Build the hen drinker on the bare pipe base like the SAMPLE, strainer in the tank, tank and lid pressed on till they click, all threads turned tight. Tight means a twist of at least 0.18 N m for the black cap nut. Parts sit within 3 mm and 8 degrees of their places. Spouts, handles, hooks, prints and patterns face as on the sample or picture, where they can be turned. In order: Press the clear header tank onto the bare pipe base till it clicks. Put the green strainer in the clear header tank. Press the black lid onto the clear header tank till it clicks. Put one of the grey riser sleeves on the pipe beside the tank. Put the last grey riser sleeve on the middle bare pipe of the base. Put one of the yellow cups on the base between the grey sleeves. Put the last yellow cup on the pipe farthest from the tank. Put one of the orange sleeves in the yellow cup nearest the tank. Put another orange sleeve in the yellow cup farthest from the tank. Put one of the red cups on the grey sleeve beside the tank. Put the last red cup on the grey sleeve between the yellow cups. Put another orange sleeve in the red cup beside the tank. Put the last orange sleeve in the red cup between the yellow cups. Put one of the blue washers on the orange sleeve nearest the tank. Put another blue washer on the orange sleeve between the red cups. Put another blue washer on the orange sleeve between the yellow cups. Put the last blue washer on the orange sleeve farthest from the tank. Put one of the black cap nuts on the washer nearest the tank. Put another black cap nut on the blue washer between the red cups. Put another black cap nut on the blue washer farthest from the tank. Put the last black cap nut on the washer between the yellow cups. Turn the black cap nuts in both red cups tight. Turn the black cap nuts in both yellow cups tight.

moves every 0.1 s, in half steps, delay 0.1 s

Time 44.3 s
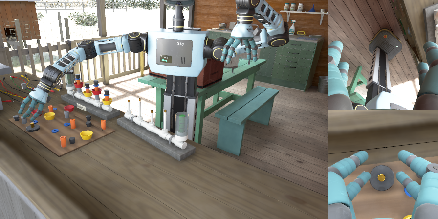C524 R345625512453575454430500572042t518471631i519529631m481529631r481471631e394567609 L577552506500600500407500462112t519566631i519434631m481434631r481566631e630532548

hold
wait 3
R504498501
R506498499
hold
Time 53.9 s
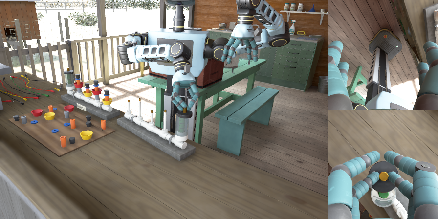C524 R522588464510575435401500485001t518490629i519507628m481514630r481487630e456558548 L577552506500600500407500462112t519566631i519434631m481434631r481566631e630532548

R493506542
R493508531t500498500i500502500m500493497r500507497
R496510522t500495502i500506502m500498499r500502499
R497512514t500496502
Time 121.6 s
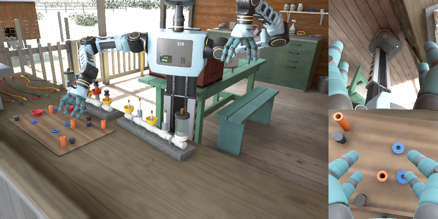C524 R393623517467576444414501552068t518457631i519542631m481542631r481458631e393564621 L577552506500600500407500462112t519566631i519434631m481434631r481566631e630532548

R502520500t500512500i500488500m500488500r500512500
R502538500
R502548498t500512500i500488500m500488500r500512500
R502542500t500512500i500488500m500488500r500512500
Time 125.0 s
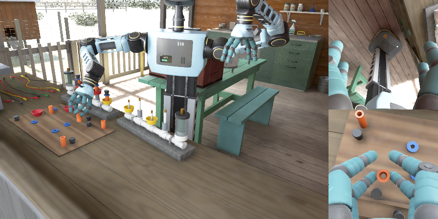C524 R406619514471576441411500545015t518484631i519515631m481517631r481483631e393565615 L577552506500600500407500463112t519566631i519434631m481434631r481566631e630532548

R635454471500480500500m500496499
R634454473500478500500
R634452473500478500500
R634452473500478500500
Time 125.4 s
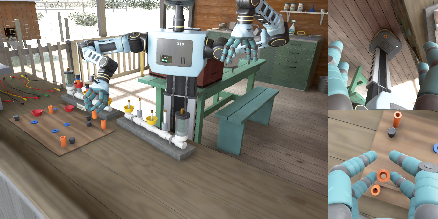C524 R428612509477576438406500535015t518484631i519515631m481517631r481483631e395568603 L577552506500600500407500463112t519566631i519434631m481434631r481566631e630532548

R634454473500478500500r500504499
R634454473500478500500m500496500
R635454471500478500500
R635452471498478500500e552494396
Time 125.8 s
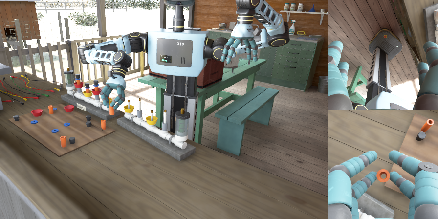C524 R446605505484576437403500525015t518484631i519515631m481517631r481483631e399570591 L577552506500600500407500463112t519566631i519434631m481434631r481566631e630532548

R636454473498478500500
R636456473500478500500r500505499
R634460475500478500500
R621470476500480498500m500495498
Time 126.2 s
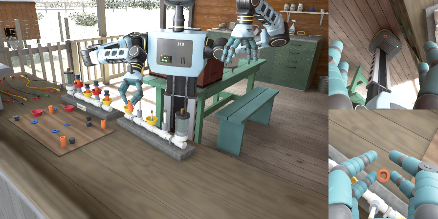C524 R468598500491575435401499513015t518484631i519515631m481517632r481483631e408569575 L577552506500600500407500463112t519566631i519434631m481434631r481566631e630532548

R602482480498484498500
R574496489498488498500
R546506493498492500500r500505498
R523508499
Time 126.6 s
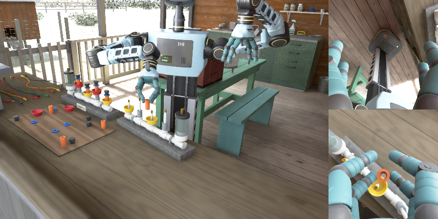C524 R486595497497576435400500504015t518484631i519515631m481516631r481483632e418568564 L577552506500600500407500463112t519566631i519434631m481434631r481566631e630532548

hold
hold
Rm500495498
hold
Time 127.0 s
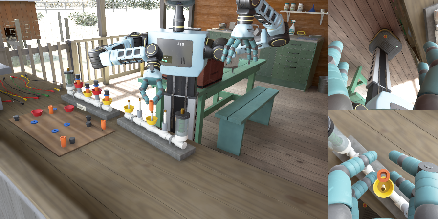C524 R489596496498575434400500502015t518484631i519515631m481516631r481484631e420568562 L577552506500600500407500463112t519566631i519434631m481434631r481566631e630532548

hold
hold
hold
R495498503
hold
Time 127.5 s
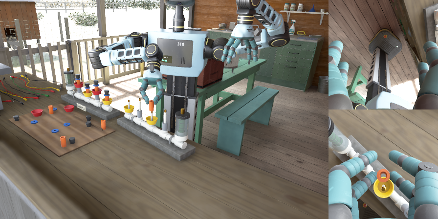C524 R489596496498575434400500502015t518484631i519515631m481516631r481484631e420568562 L577552506500600500407500462112t519566631i519434631m481434631r481566631e630532548

hold
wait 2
R500500512r500506498
R501502523
R501504535
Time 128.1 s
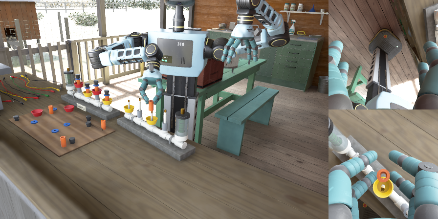C524 R489596496498575434400500502015t518484631i519515631m481516631r481484631e420568563 L577552506500600500407500463112t519566631i519434631m481434631r481566631e630532548

R502506539m500494498
R501508535
R499512526
R499514516
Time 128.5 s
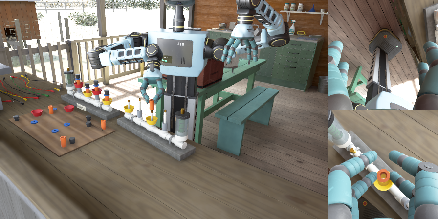C524 R489597502498575434400500502015t518484631i519515631m481516631r481484631e419569564 L577552506500600500407500463112t519566631i519434631m481434631r481566631e630532548

R500518510
R499520506
R499522504
R500528502
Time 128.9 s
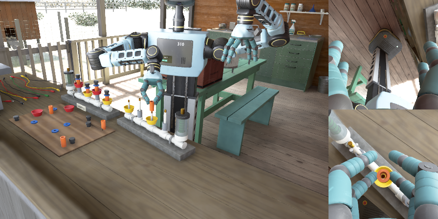C524 R489600503498575434400500502015t518484631i519515631m481516631r481484631e418570565 L577552506500600500407500462112t519566631i519434631m481434631r481566631e630532548

R500536502
R497546504
R497552504
R497548504
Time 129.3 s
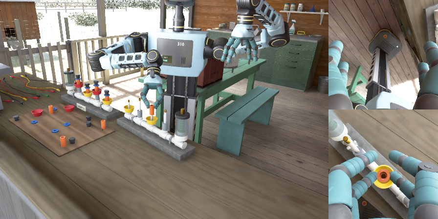C524 R489606503498575434400500502015t518484631i519515631m481516631r481484631e418573566 L577552506500600500407500463112t519566631i519434631m481434631r481566631e630532548

R499540504
R499532504
R499526504
hold
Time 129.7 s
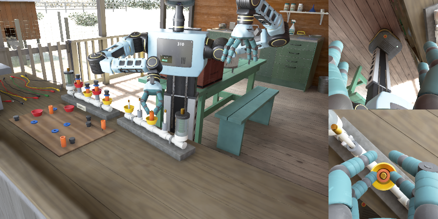C524 R489612503498575434400500502015t518484631i519515631m481516631r481484631e418576566 L577552506500600500407500463112t519566631i519434631m481434631r481566631e630532548

R498508502
Rr500506498
hold
Rm500494499
hold
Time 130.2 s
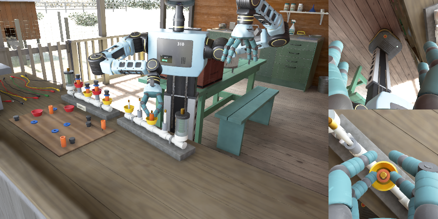C524 R489614503499575434400500502015t518484631i519515631m481516631r481484631e418576567 L577552506500600500407500463112t519566631i519434631m481434631r481566631e630532548

Rt500494500i500507500m500500499r500500498
Rt500482500i500518500m500514499r500486499
Rt500482500i500519500m500519499r500481499
Rm500519500r500481500
Rm500510500r500490501
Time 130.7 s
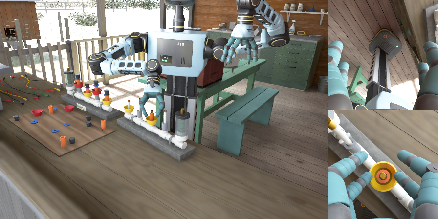C524 R489614503498576434400500502047t518468631i519531631m481529631r481471630e418576567 L577552506500600500407500462112t519566631i519434631m481434631r481566631e630532548

Rt500498500
R499496504
R499484504
R498468502
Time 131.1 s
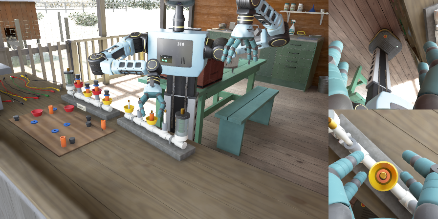C524 R489614503498575434400500502054t518465631i519535631m481535631r481464631e418576567 L577552506500600500407500463112t519566631i519434631m481434631r481566631e630532548

R488444500
R473426494500502500500
R442426486500506500500
R413438478500510500500
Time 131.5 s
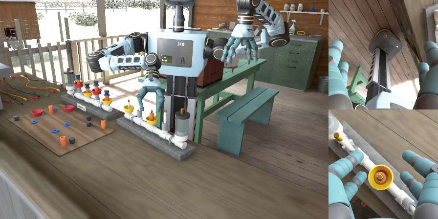C524 R486604502498575434400500503054t518465631i519535631m481535631r481464631e416572567 L577552506500600500407500462112t519566631i519434631m481434631r481566631e630532548

R386464470500514500500
R372488467500516500500
R366508466500518500500
R366522466500518500500
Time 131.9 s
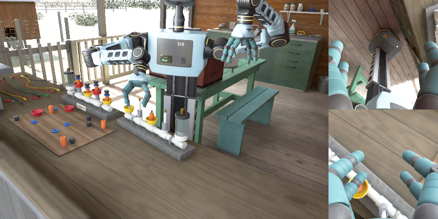C524 R470600497494576435400500510054t518465631i519535631m481535631r481464631e410569573 L577552506500600500407500463112t519566631i519434631m481434631r481566631e630532548

R368528466498520500500
R369530464498520500500
R366532466498520500500
R366532466500518500500
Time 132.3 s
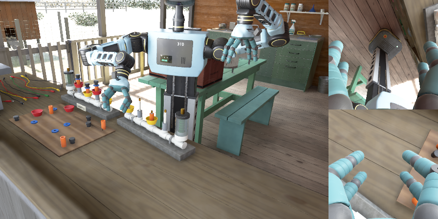C524 R446605490487576436402501521054t518465631i519535631m481535631r481464631e403569583 L577552506500600500407500462112t519566631i519434631m481434631r481566631e630533548

R366532466500518502500
R368532466500518502500
R368534466500518502500
R370534467500518502500
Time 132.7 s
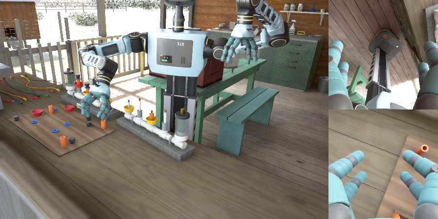C524 R427610485481576438404500529054t518465631i519535631m481535631r481464631e401570586 L577552506500600500407500462112t519566631i519434631m481434631r481566631e630533548

R370538467498518502500
R374540468498518500500
R388542470498516500500
R409542477500514500500
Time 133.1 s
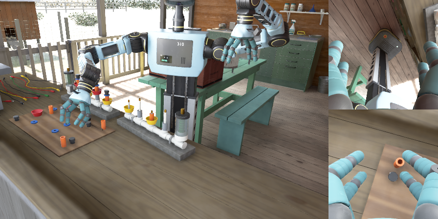C524 R407616479475576440408500538054t518465631i519535631m481535631r481464631e401571587 L577552506500600500407500463112t519566631i519434631m481434631r481566631e630533548

R438536485500510502500
R463530492
R482520496
hold
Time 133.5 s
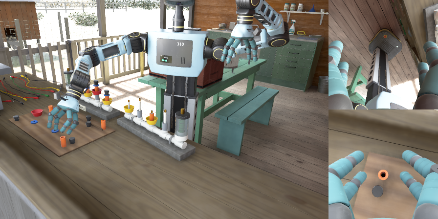C524 R396622476472576441410500543054t518465631i519535631m481535631r481464631e403573585 L577552506500600500407500463112t519566631i519434631m481434631r481566631e630533548

hold
hold
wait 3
R504498503
hold
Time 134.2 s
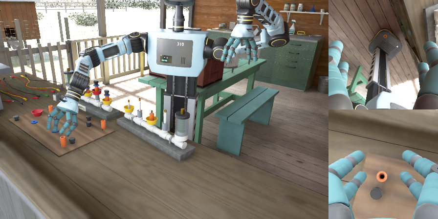C524 R396623476471576441410500543054t518465631i519535631m481535631r481464631e403573585 L577552506500600500407500462112t519566631i519434631m481434631r481566631e630533548

hold
hold
R502520500t500506500i500494500m500494500r500506500
R502540500t500512500i500488500m500488500r500512500
R502548500t500512500i500488500m500488500r500512500
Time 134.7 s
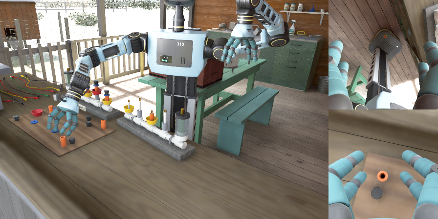C524 R397624476471576441410500543049t518468631i519533631m481533631r481467631e403574584 L577552506500600500407500462112t519566631i519434631m481434631r481566631e630533548

R502540500t500513500i500488500m500488500r500512500
R502526500t500506500i500489500m500489500r500511500
Rt500506500i500495500m500496500r500506500
Ri500495500m500496500r500505500
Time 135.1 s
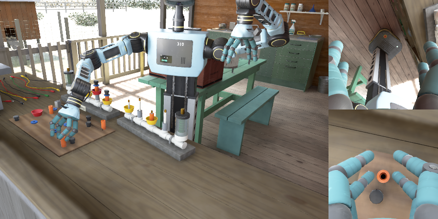C524 R397630475472576441410500543024t518480631i519521631m481521631r481479631e404576584 L577552506500600500407500462112t519566631i519434631m481434631r481566631e630533548

Rt500505499i500496499m500496499r500505499
Rt500501500i500498500m500498500r500502500
Rm500498500
hold
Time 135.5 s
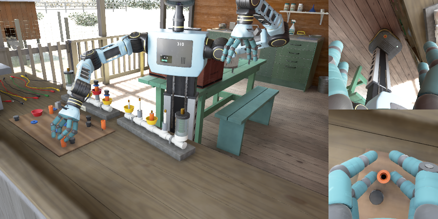C524 R397631475471576441410500543015t518485631i519516631m481518631r481483631e404576583 L577552506500600500407500463112t519566631i519434631m481434631r481566631e630533548

R502496502m500497500
R502490502r500502499
R500482502
R500470502
R500462502r500503499
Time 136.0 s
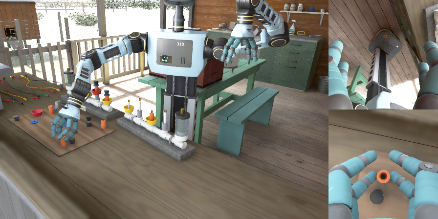C524 R397630475471576441410500543016t518484631i519516631m481517632r481483631e404576584 L577552506500600500407500462112t519566631i519434631m481434631r481566631e630533548

R502464502m500497499
R502470502
R502480502
R500488502m500496499r500504499
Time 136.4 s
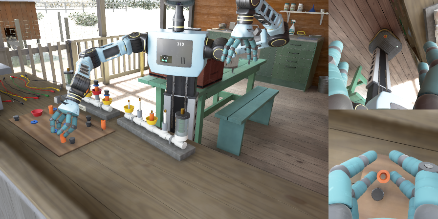C524 R397625475471576441410500543016t518484631i519516631m481517631r481483631e403574584 L577552506500600500407500463112t519566631i519434631m481434631r481566631e630533548

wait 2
Rr500504499
hold
R501498504r500505499
R508496510500496500500m500496499
